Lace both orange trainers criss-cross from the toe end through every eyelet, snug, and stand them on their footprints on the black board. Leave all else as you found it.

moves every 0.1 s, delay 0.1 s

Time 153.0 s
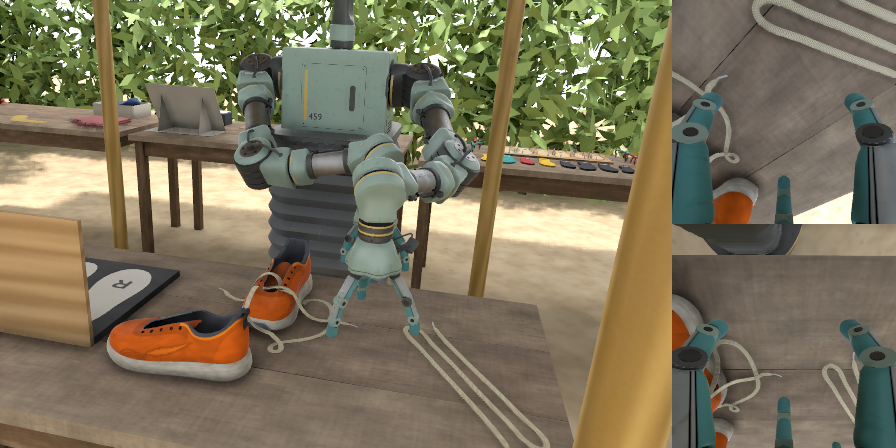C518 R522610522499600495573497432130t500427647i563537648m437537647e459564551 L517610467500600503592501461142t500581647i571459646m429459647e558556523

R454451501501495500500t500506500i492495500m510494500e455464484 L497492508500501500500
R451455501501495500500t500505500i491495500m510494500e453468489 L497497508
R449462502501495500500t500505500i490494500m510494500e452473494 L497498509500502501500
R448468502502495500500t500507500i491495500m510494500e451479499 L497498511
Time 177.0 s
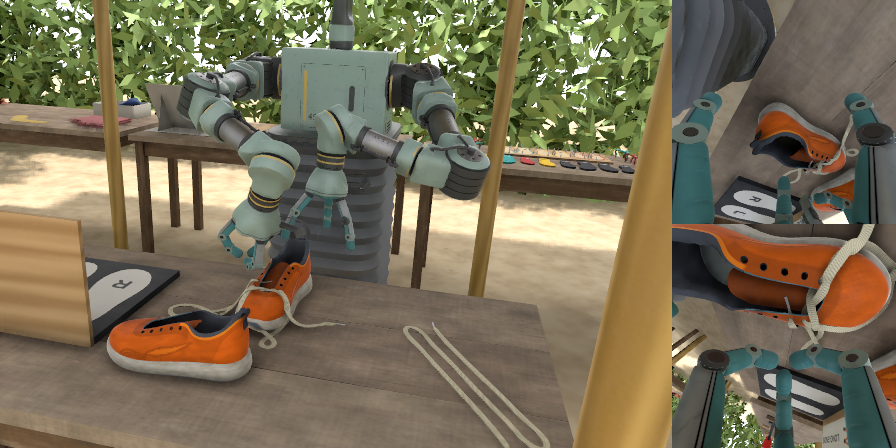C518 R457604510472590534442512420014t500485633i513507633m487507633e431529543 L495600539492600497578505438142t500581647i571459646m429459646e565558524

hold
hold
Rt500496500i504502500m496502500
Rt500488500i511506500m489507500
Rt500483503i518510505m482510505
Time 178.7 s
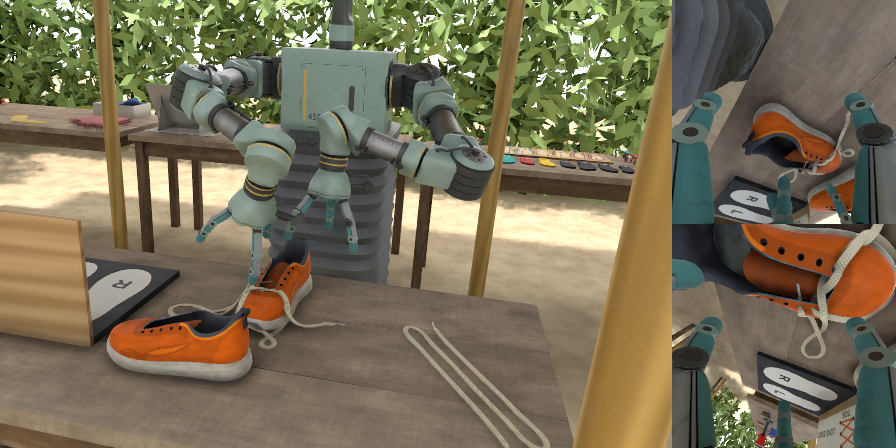C518 R454600513472590532449514415142t500418646i571541647m429541647e426526544 L497600534491600498578506438142t500581647i571459646m429459646e570559525

R496494538503471491500 L519499440503497505500e518512511
R506495537503471492500 L509500439503497505500e502511506
R518497531503471492500 L494500440503497505500e482508499
R526497526503470493500 L480500443503497505500e466504493
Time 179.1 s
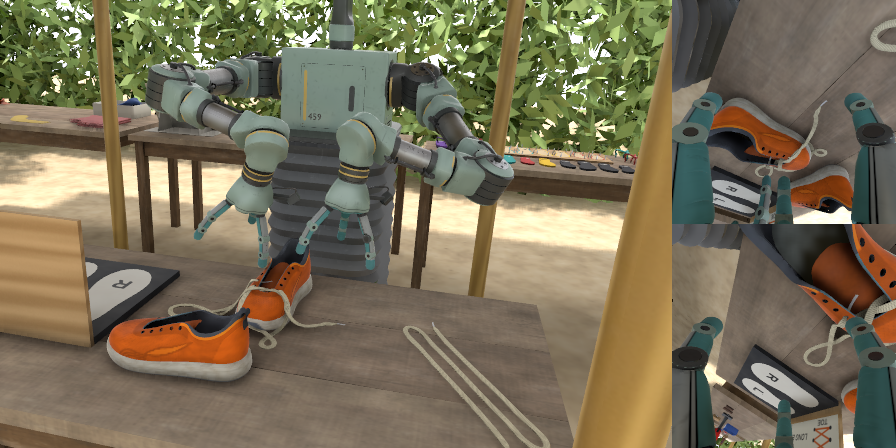C518 R452599525472593525482520404142t500418646i571541647m429541647e412526549 L504601514485599502580514442142t500581647i571459646m429459646e578562528

R532499520503470494500 L465499450503497505500e452502490
R535499516503470494500 L455499457503497504500e442499489
R537500512503470494500 L447499466503497504500e436497491
R537499510503470495500 L442499473503497504500
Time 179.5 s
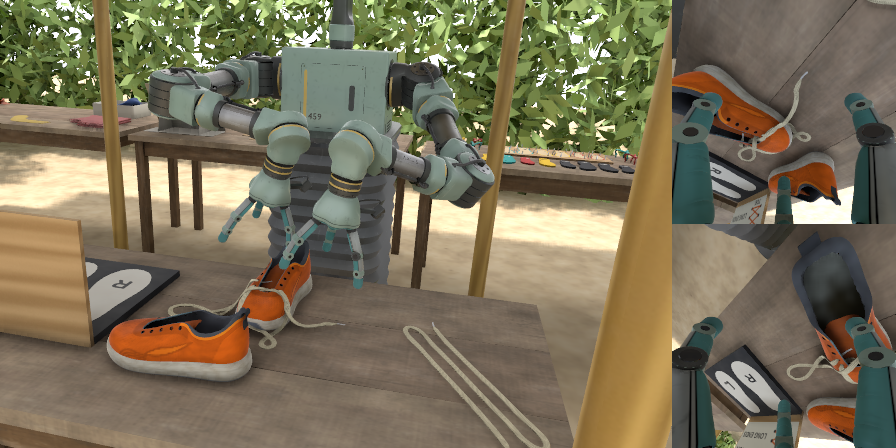C518 R462599531472594518518523404142t500418646i571541647m429541647e415529548 L495601496479598507581521445142t500581647i571459646m429459646e566563526

R538500508503469496500 L438498479502496505500
R537501506503470496500 L438499484502497505500
R526511504502478497500 L453509491
R513523502e510530502 L473521497500499502500
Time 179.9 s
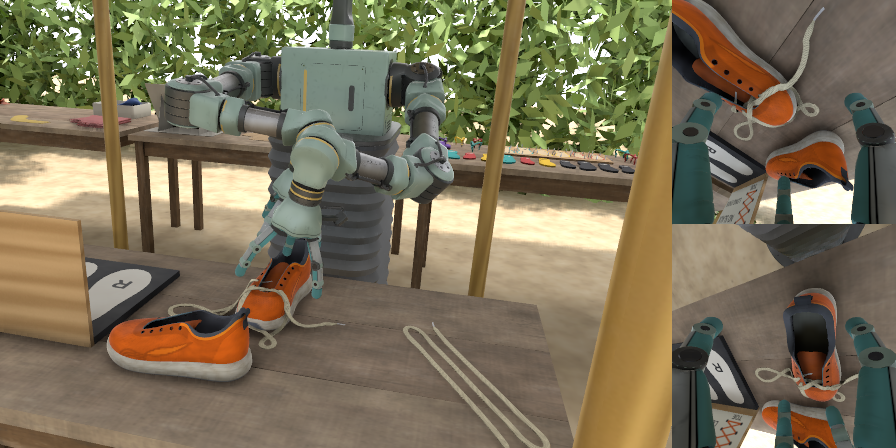C518 R475599533472595511552525418142t500418646i571541647m429541647e425533545 L475602488474596510582527449142t500581647i571459646m429459646e544560525

R502532501e504536505 L489531502
R499535501e501537507 L496534503
R498528501e499530507 L498527503
R498519501 L499518503
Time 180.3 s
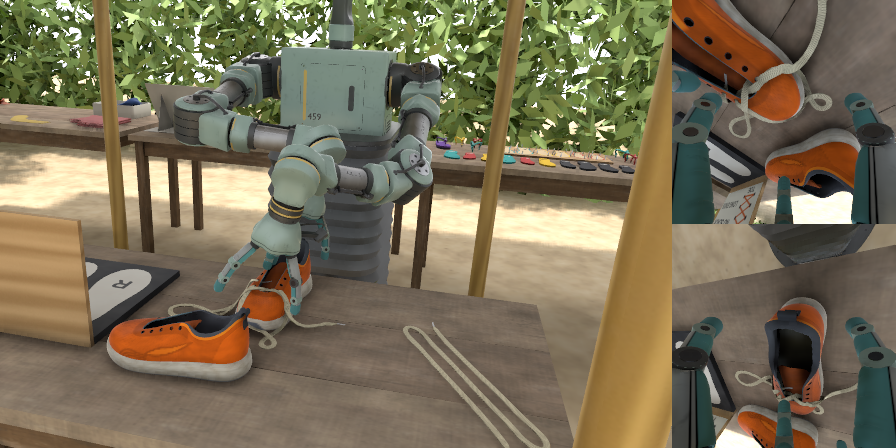C518 R478608533472596509560525424142t500418646i571541647m429541647e427543546 L468610487472596511582529450142t500581647i571459646m429459646e537563527

R499510501 L499510502
R499507502 L499508503
R499507502 L499507502
R499508501 L499507502
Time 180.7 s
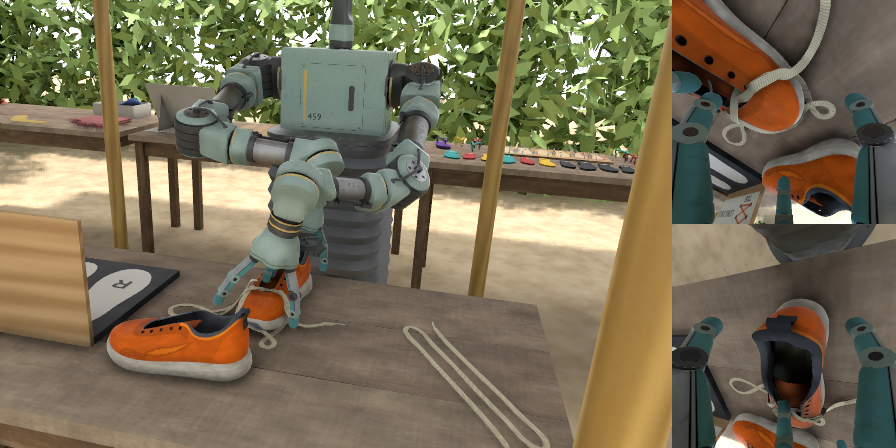C518 R477614534472596509560525424142t500418646i571541647m429541647e427548547 L467616487472596510582529450142t500581647i571459646m429459646e536566529

R499507501 L499506502
R498507501 L499506502
R497507502 L499506502
R497507502 L498506502
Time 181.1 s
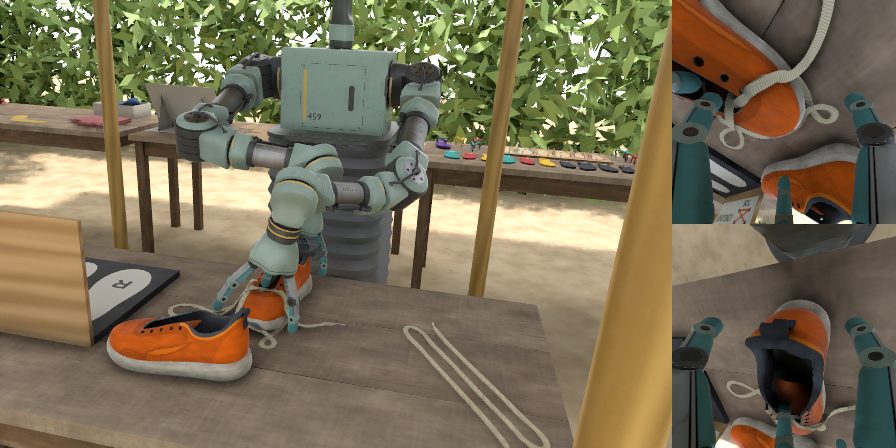C518 R477617534472596509560525424142t500418646i571541647m429541647e427550548 L467619488472596510582529450142t500581647i571459646m429459646e535567530

R497507502 L498506502
R498506502m500499499 L498506503
R498505502 L499504502
hold
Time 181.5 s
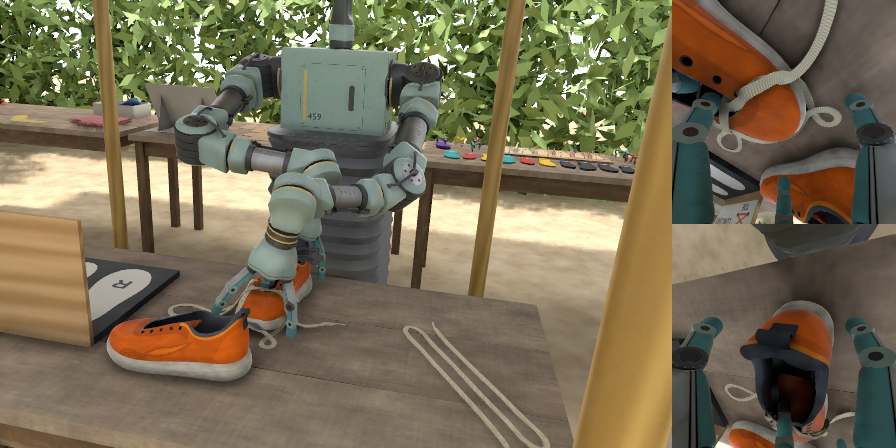C518 R476619534472596509560524424142t500418646i571541647m429542647e426552549 L466622488472596510582529450142t500581647i571459646m429459646e534568530

Rm500499500
R500499501 L500499502
hold
Rm501499501 Li499501501
hold
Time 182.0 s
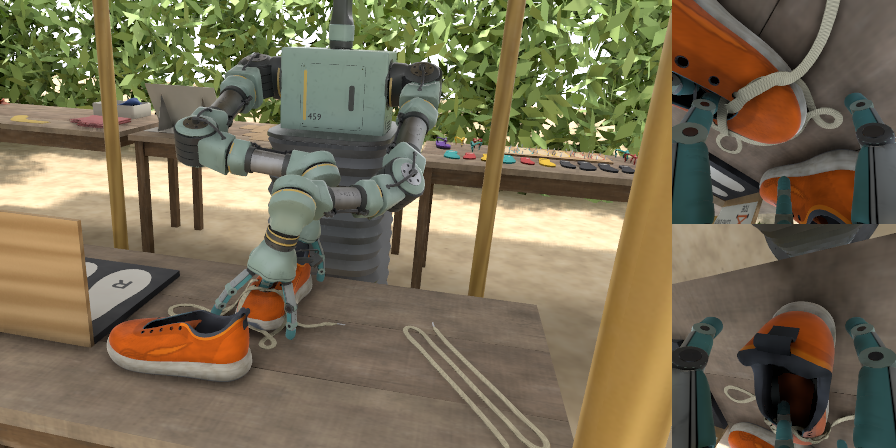C518 R476620534472596509560524424142t500418646i571541647m428541646e426553549 L466622488472596511582529450142t500581647i572459646m429459646e534568531

hold
R501499501m501499501 Li499501501
hold
Rm501499501
Rm502499501
hold
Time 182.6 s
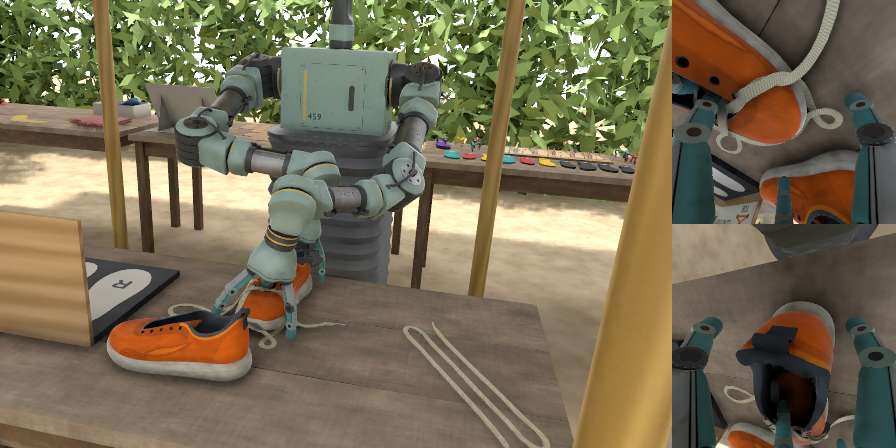C518 R476620534472596509560524424142t500418646i571541647m428540646e426553549 L466622488472595511582529450142t500581647i571459647m429459646e534568531

Rm502500501 Li499501500
R500499500
R499499499 L500500502
R499500498m503500501 L500500503
R498501498 L500500503i499501500
R498501498 L500501504
R498501498 Li499500500
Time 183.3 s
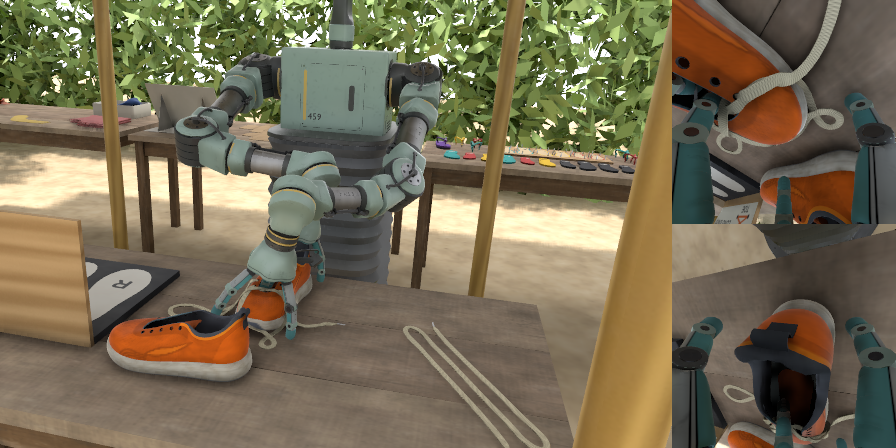C518 R476621533472596509560524424142t500418646i571541647m430540647e426553549 L466622488472596511582529450142t500581647i571459647m429459646e534568531

R498500497m500502500 L501501504
R498500496 L502500505
R498499496m499502499 L502500506i501500500
Li502500500
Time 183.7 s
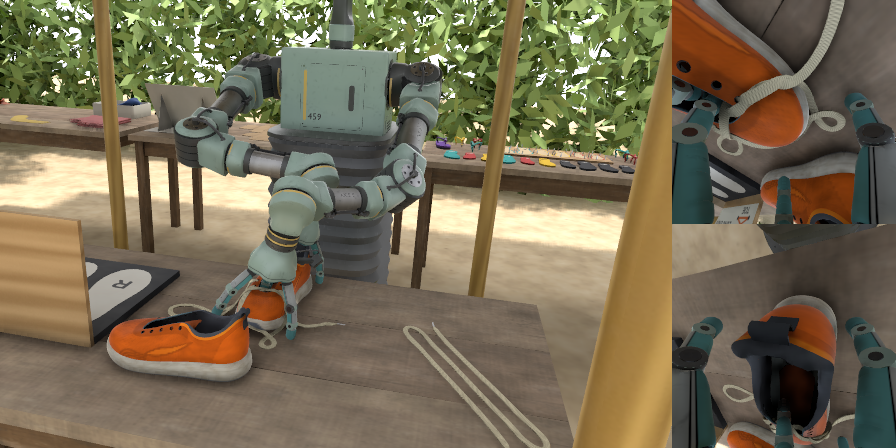C518 R475621532472596509560524424142t500418646i571541647m430540648e426553549 L466623489472595511582529450142t500581647i569460647m429459646e534569531

Rm499502499 L501498503
R500496500500500499500 L501497502499500498500i505499499
R501495501499500498500m498503498 L502495502499500497500i506499498
R502494500499500496500m497503498 L502494502498500496500i507498498
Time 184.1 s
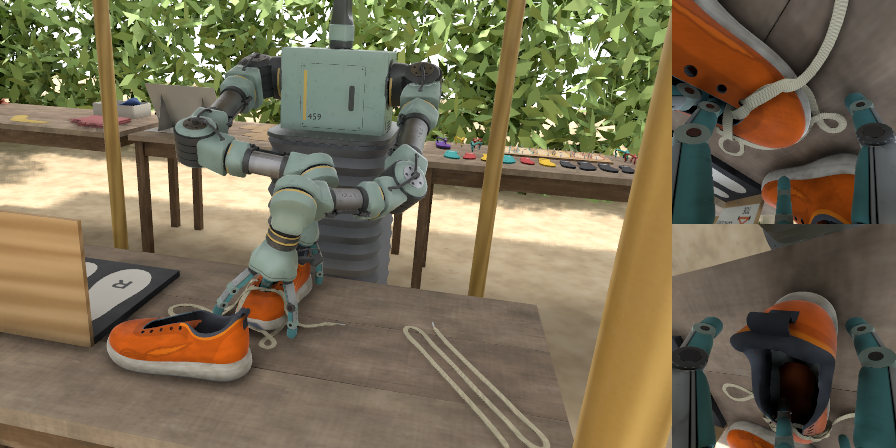C518 R475621531472596509560524424142t500418646i571541647m431540648e426553549 L467623490473596511582529450142t500581647i567460648m429459646e535569531

R503495501498500495500 L504495502498500496500i508499497
R504496500499500495500m496504498 L504495502497500495500i508499497
R504496500498500495500m496505498 L505495502498500495500i509499497
R504496500498499495500m496506498e495509505 L505495501498500495500i509499497
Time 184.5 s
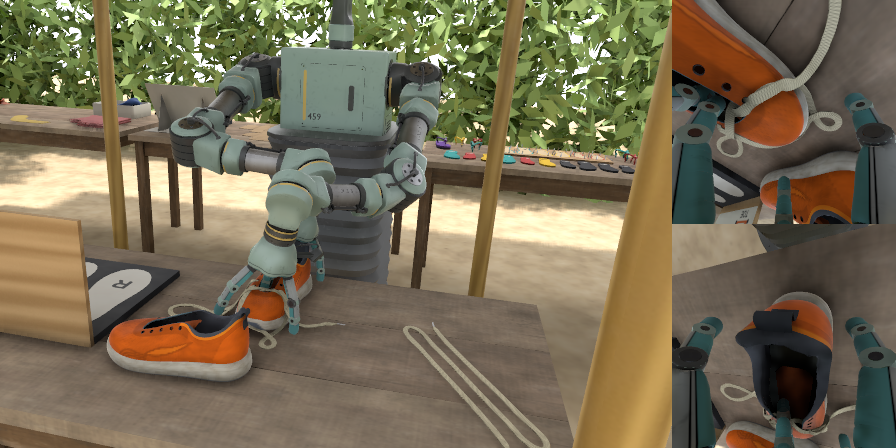C518 R476620531477597507561520423142t500418646i571541647m431539647e424554550 L467621490477597509583524450142t500581647i568459648m429459646e535568530

R503496500498499495500m495507497 L505495501498501495500
R503495500498499494500 L504493501497501494500i510499496
R503494500498500494500m494508496 L504492502497501494500i510500496
R503493500498500493500 L504491502497501493500
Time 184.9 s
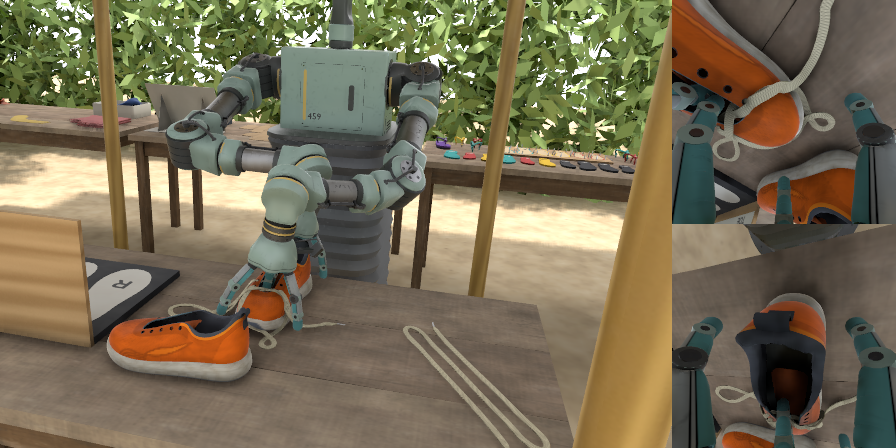C518 R477619531482598505562515423142t500418646i571541647m431539648e422556551 L469620489483598507585518450142t500581647i569459648m429459646e534566530

R503492500498500494500m493508496 L504490502498501494500i510499495
R502490500498499496500m492507495 L503488503i510499495
R502487499 L502486503499501497500
R501485499499500499500m491506495 L502484503i511498495
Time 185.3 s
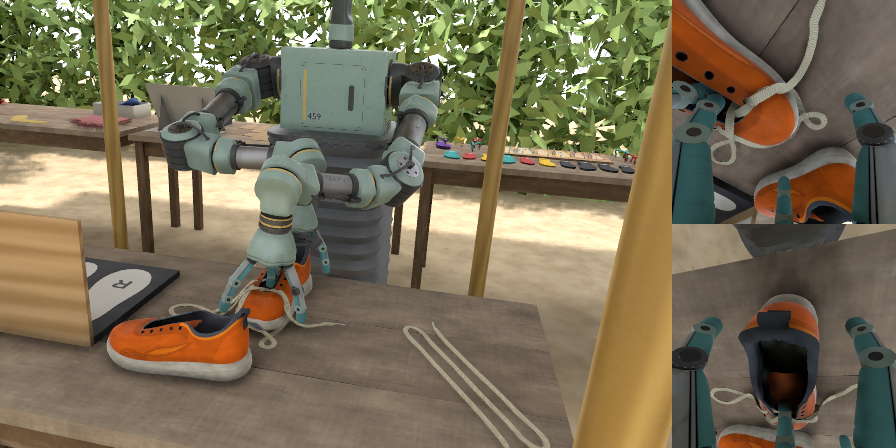C518 R478616531489599502563509422142t500418646i571541647m432541648e419556553 L470617489490599504586511449142t500581647i569460647m429459646e533564529

R501484499499500499500m490506495 L502483503i511496495
R501484500m489506495 L502484503500500499500
R501483500 L502483503
R503481499m488506494 L503481503i512495494
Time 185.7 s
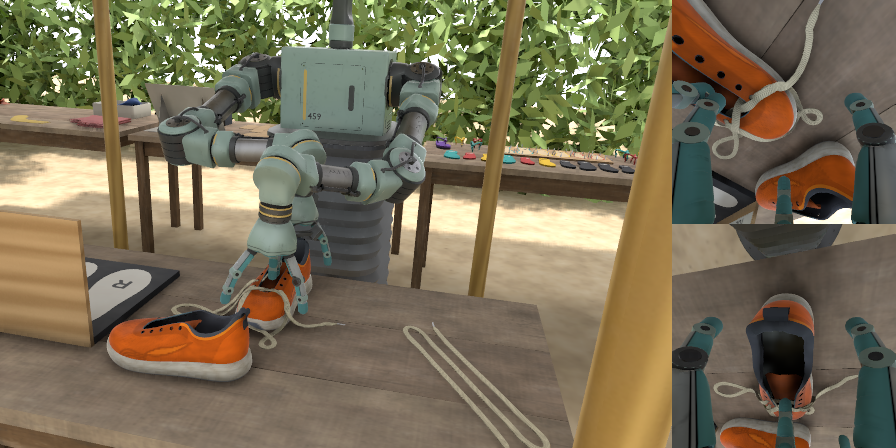C518 R479612531491600502563507423142t500418646i571541647m432541648e418553552 L471613489491600503586509449142t500581647i570461647m429459646e533562528

R504478499m488506494 L505478503
R506477499e504486494 L507477503i512495494
R505480499m487507493 L507480503i512494494
R503487499 L505487503i513494494
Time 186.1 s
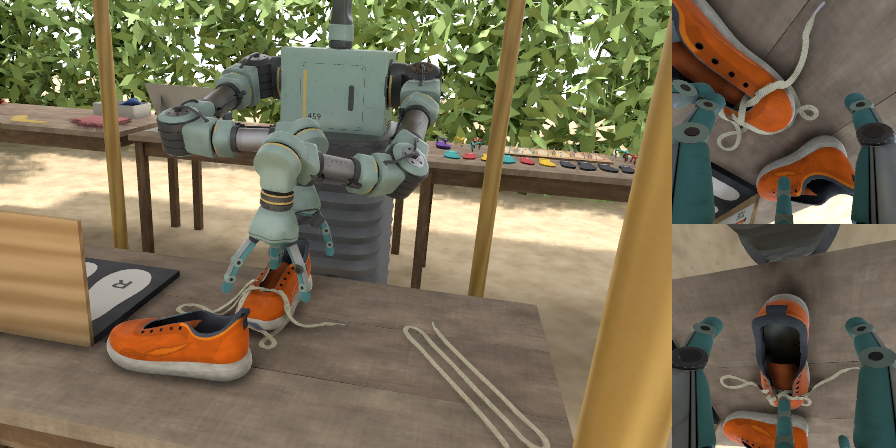C518 R480606531491600502563507423142t500418646i571541647m431540648e418547550 L472606489492600503586508450142t500581647i569460647m429459646e535559526

R501493499 L502493503
Li514495493
Rm487508492
hold
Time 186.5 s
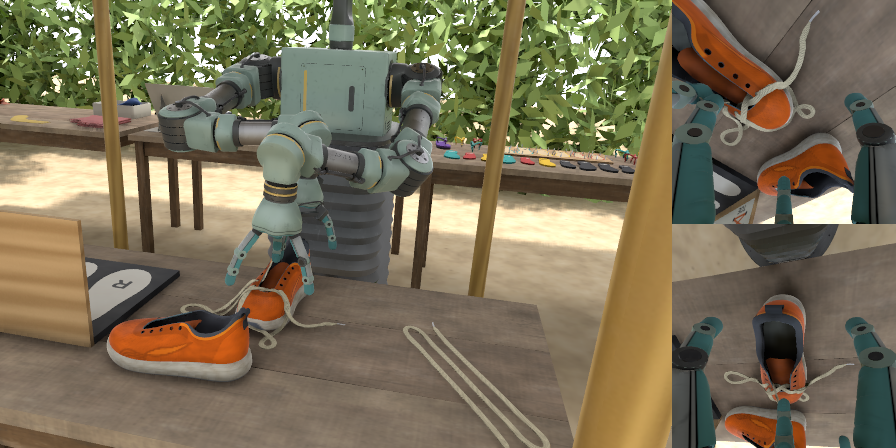C518 R481603532491600502563507423142t500418646i571541647m430540648e419545549 L473604489492600503586508450142t500581647i570459647m429459646e536558525

R502496499 L503496503
R508491498m486508492 L509491503
R513486498m486509492 L515486502i515496492
R517482498 L519482502
R519482498499499500500 L521482502500500500500
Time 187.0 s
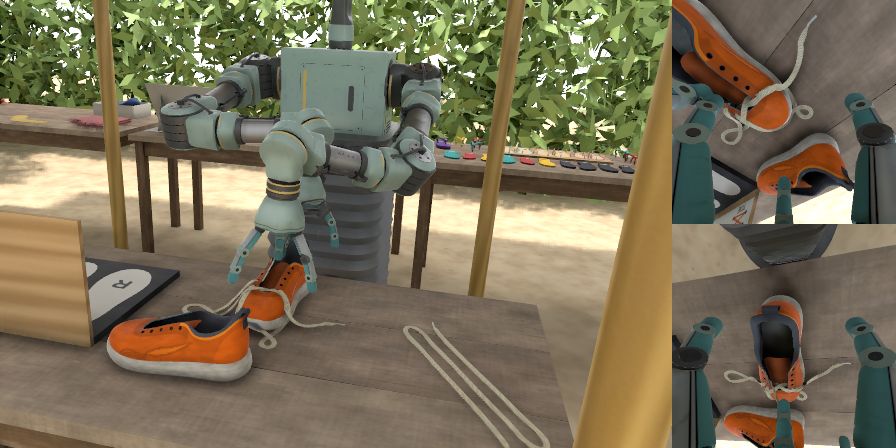C518 R483601531491600502563507423142t500418646i571541647m430540647e421544548 L475602489492600503586508450142t500581647i570459647m429459646e538557524

R522482498499498499500 L525482503500499500500
R523483498499497499500 L529483503500498499500
R525483499499497498500m486509492 L531482504500498499500i516495492e527493496
R525483499499497499500 L532482504500497498500
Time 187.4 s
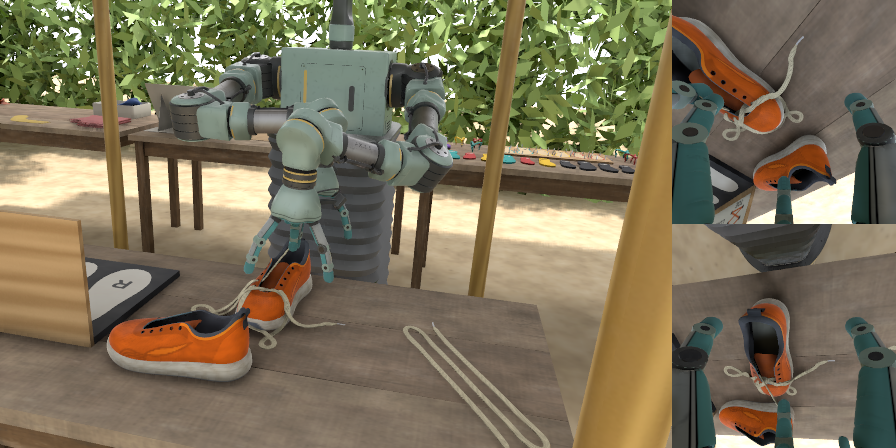C518 R490596531492600502565507424142t500418646i571541647m430540647e427539545 L483596488492600502587508451142t500581647i570460647m429459646e546554522

R525483499499497499500m485509492e523493495 L531482504500497499500
R526483499499496499500e523495496 L533483504500497499500
R528484499499496498500 L535484504501497499500
R531485499498496498500m486508491 L538485504501497498500i517494492
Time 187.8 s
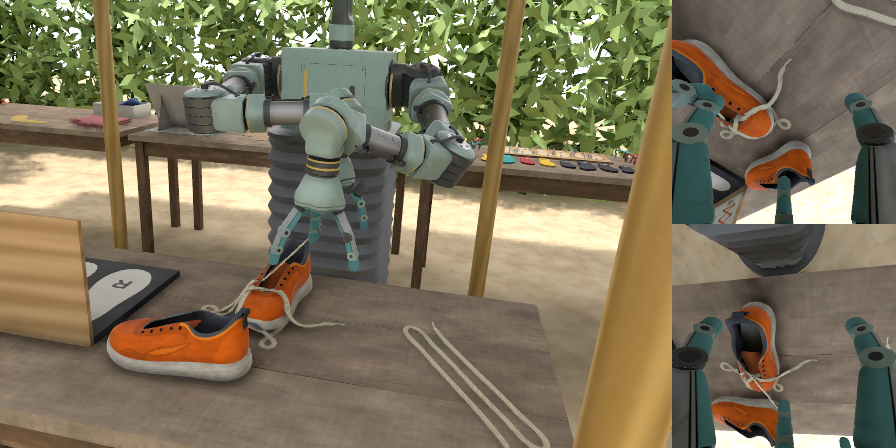C518 R499591531493600501568506426142t500418646i571541647m429541647e435535543 L493591488494600501589506455142t500581647i570460647m429459646e556551521

R532486499498496498500 L539485504501497498500
R533486499498495498500m486509490 L540486504500497498500i518494491
R532486499499495498500 L540485504500497498500
R532486499499495498500m485510490e531497500 L540485504500497498500e532491505
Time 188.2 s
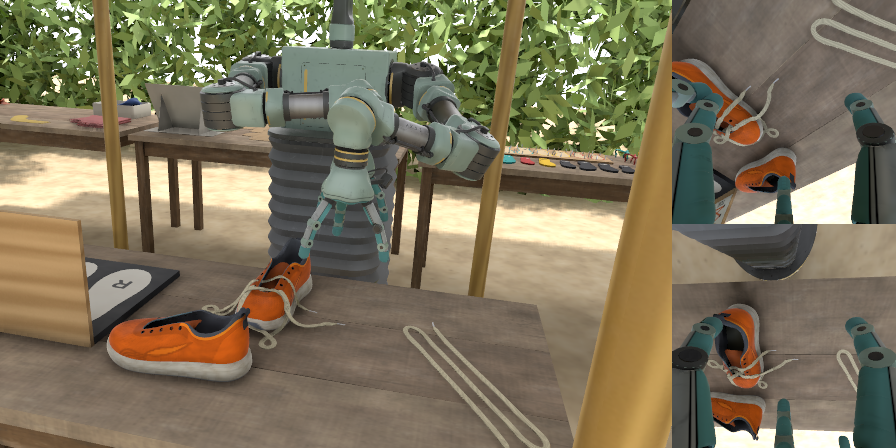C518 R510586531496600500571503430142t500418646i571541647m430540647e444533542 L507587488496600501591504460142t500581647i571459647m429459646e568546521

R532486499499496498500m484510490e531499501 L540485504501496498500
R529494499499496498500m484510490 L536493505501496498500
R523509499499496499500 L530508504500497498500
R517524498499496499500m484510490 L523523505500497498500
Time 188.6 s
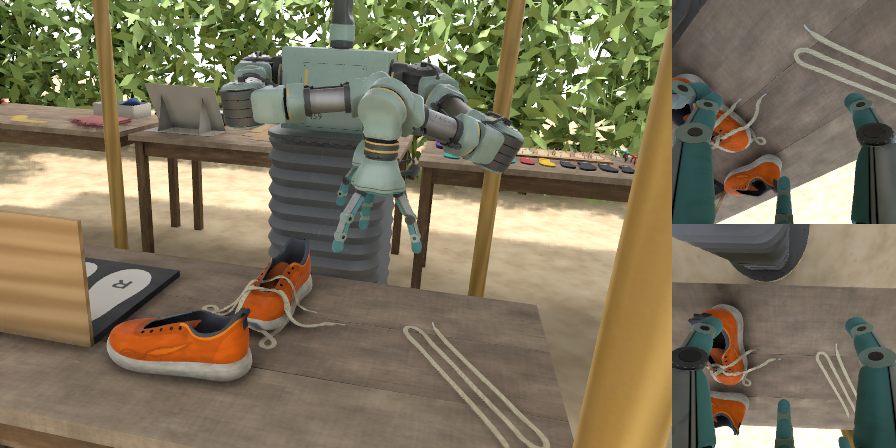C518 R522583531498600500575501434142t500418646i571541647m430540646e454531542 L520583487498600500593502464142t500582647i571459647m429459646e580543522

R514533498499496499500 L519532504500497499500
R511538498498497498500m483510491 L516537504501498499500
R507544498m483511491e507544510 L510544504i516494490e502537513
R503549498e505547512 L505549505e496542514
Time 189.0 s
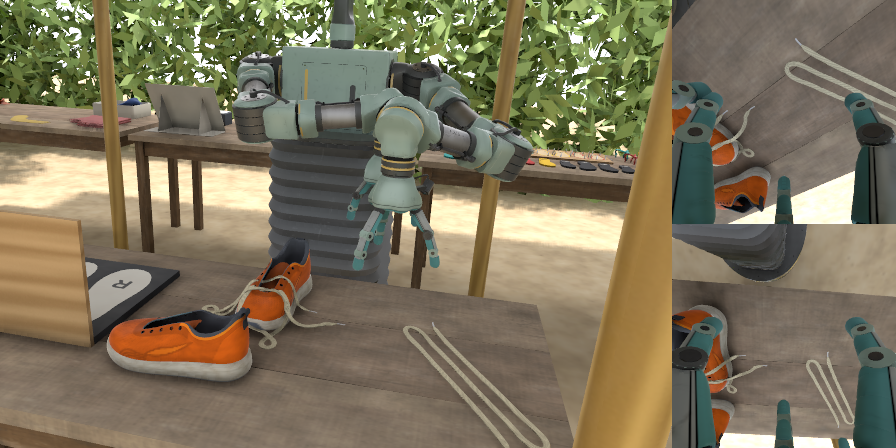C518 R528592531499600499578500437142t500418646i571541647m429540646e459540543 L528592487500600499595500468142t500582647i571459647m429459646e585549526

R500552498499500500500e504548515 L501553505
R499553498 L500554505
R499553498m486510490 L500554504
R499552498 L500552505i519493490
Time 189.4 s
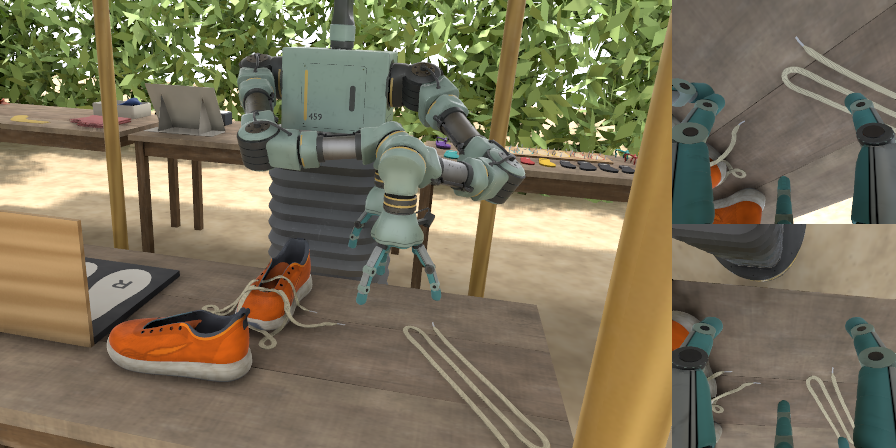C518 R529609531500600499578499438142t500418646i571541647m428541647e461555548 L530609487500600500595500469142t500582647i569460647m429459646e584563531

R499547498 L500547504i519492490
R498537501 L499537501
R498522507 L498522495
R497509513 L498508488
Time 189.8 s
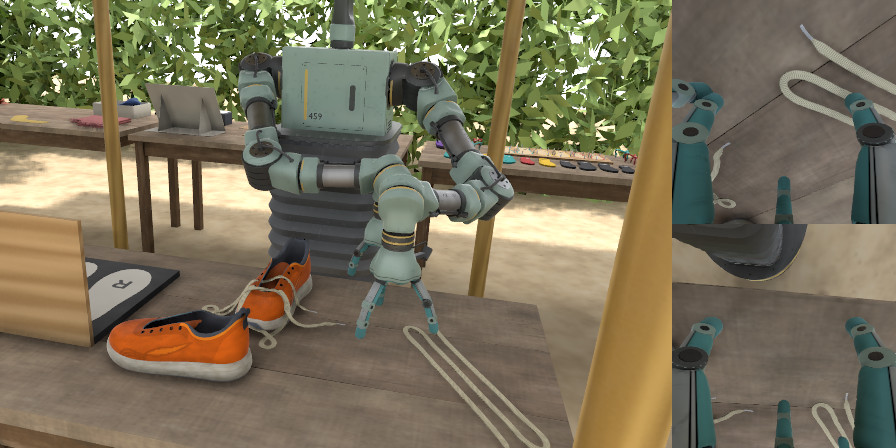C518 R530626531500600499578499438142t500418646i571541647m429541646e462566553 L530626487500600500595500469142t500582647i571459646m429459646e581573535

R498500518 L498499484
R498493518m491506494 L499493484i510496493
R499487514m497502498e498498498 L500487489i504499497
R500478509m509494506 L499477494i490504506
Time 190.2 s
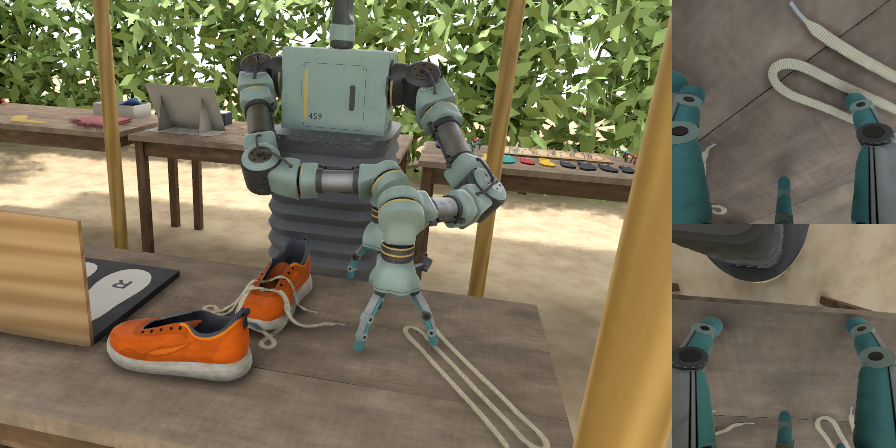C518 R529628536500600498578499438142t500418646i571541647m416550638e461568554 L530628482500600501595500468142t500582647i586453638m429459646e577573534

R500466504m512492508 L499465498i486505508
R500463502m511492507 L499462500i487505507
R499473501 L500472501i492503504
R499487502
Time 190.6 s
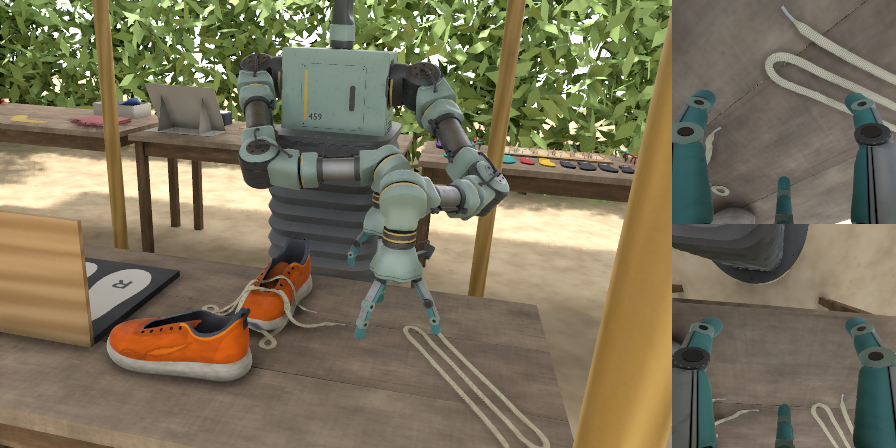C518 R529619538500600498578499438142t500418646i571541647m426543645e460563551 L530619481500600500595500468142t500582647i575457645m429459646e578568531

hold
Rm501500500
hold
hold
hold
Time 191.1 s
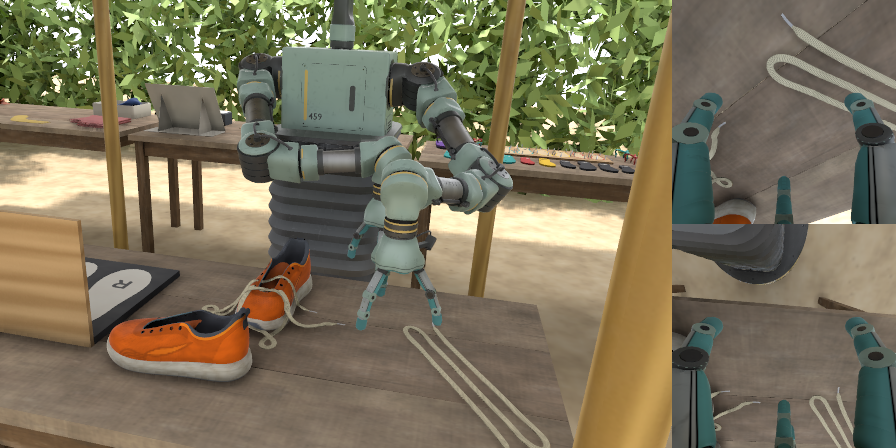C518 R529616538500600498578499438142t500418646i571541647m429541646e460560550 L530616481500600500595500468142t500581647i571459646m429459646e579566530

L498498502
hold
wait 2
R499482501 L499482501e498494496
R499466501 L499466501
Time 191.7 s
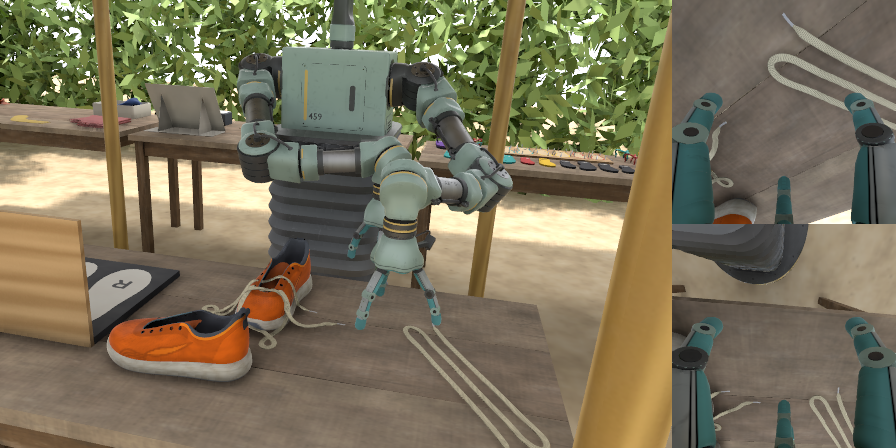C518 R529616538500600498578499438142t500418646i571541647m429541646e460560550 L530616481500600500595500468142t500581647i571459646m429459646e579566530

R500452501 L499452501
R496452501e498465488 L496452502
R480465500500502501500 L476465504500502500500
R461481497501505501500 L454481505500504501500
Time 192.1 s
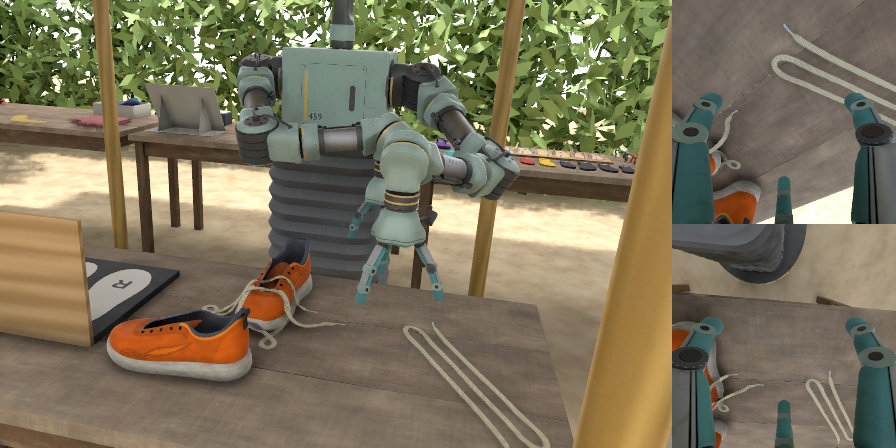C518 R529602538500600498578499438142t500418646i571541647m429541646e460550546 L529602481500600500595500468142t500581647i571459646m429459646e580559527

R446494495501507501500 L434493507501506501500e448500487
R440499494501507501500 L427498506500507501500
R439499495500507501500e445500502 L426498507500507501500
R441499495500507501500e446500505 L428498508500507501500
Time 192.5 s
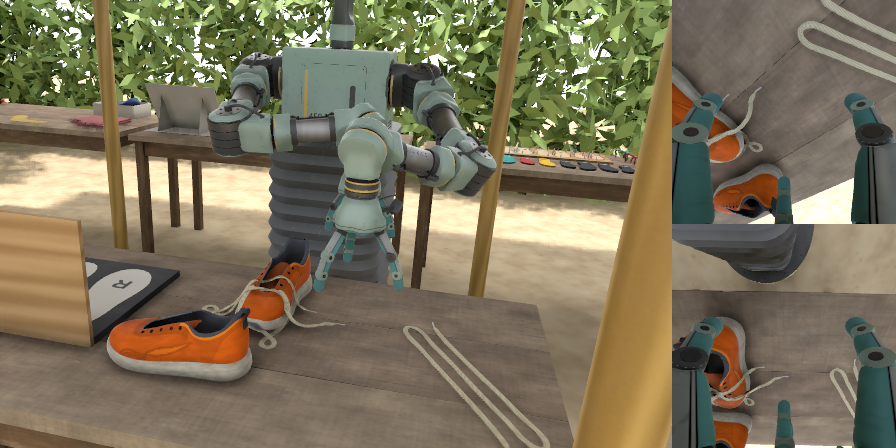C518 R512599536499600499574500432142t500418646i571541647m429541646e445546544 L508599483499600501592501462142t500581647i571459646m429459646e567556523

R442499496500507502500e446501508 L430498508500507501500
R442499496501507502500e446500511 L430498508500508501500
R441499495501507502500e447498513 L429498508500508501500
R444499495500507501500e450499515 L432498508500507502500
